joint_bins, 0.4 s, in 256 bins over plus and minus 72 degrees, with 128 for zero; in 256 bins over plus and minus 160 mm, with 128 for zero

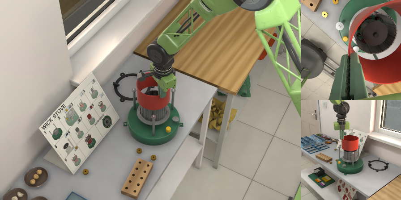R joints 5 34 116 0 30 -65, 752 -60 241, 0 0 -100, 87 -50 0, 3. Torso joints 609. Base. Camera 246 886 1445, 33 -57 -75, -86 -51 0

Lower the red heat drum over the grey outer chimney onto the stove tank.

128 133 129 128 122 126 0 128 128 128 128
